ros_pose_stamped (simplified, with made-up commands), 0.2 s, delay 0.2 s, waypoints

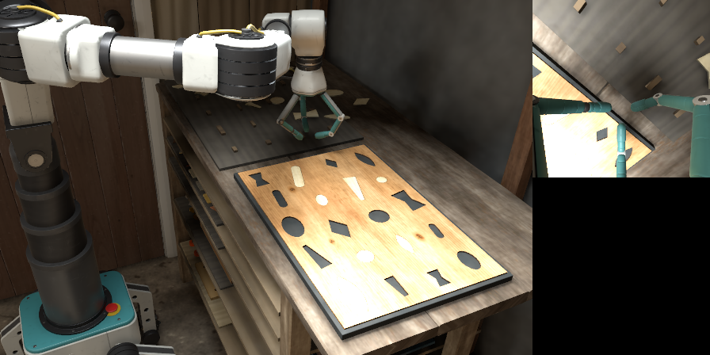R 622 -179 34, 3 -1 -100, 98 21 3, 35, tips 0 -24 168, 21 12 168, -20 12 167. Base. Camera 33 -1200 716, 35 75 -56, 91 -42 0
pose: {position: {x: 0.6223, y: -0.1789, z: 0.0342}, orientation: {x: 0.630, y: 0.777, z: 0.004, w: 0.017}}
gripper: {position: 0.0351}
thumb: {thumb_x: 0.0000, thumb_y: -0.0241, thumb_z: 0.1675}
index: {index_x: 0.0208, index_y: 0.0122, index_z: 0.1676}
middle: {middle_x: -0.0204, middle_y: 0.0121, middle_z: 0.1674}
base: {forward: 0.0000, left: 0.0000, turn_left: 0.000}

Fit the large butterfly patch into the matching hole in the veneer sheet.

pose: {position: {x: 0.6722, y: -0.0517, z: 0.0309}, orientation: {x: 0.775, y: 0.631, z: 0.029, w: 0.022}}
gripper: {position: 0.0352}
thumb: {thumb_x: 0.0000, thumb_y: -0.0241, thumb_z: 0.1674}
index: {index_x: 0.0200, index_y: 0.0116, index_z: 0.1667}
middle: {middle_x: -0.0197, middle_y: 0.0116, middle_z: 0.1671}
